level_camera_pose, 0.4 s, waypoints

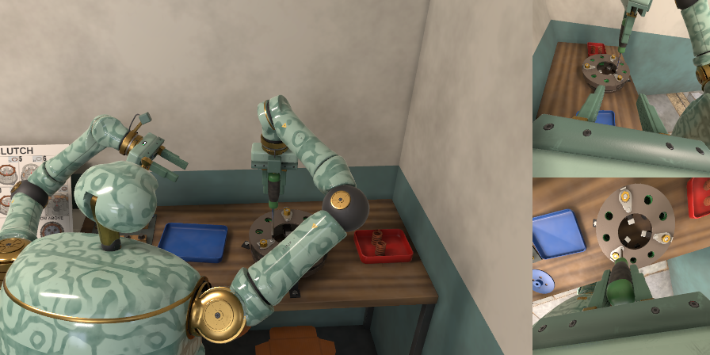R 31 721 1048, 0 100 3, 100 0 -4, 29. L -216 706 1101, 88 42 -23, -26 0 -97, 52. Base. Camera 991, 1 55 84, 100 -2 0
R508680512500600503600500496029 L446676525588542477474500403052 B500500500

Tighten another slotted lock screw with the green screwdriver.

R508680513498600502568500573000 L446677525588542477474500403052 B499499500
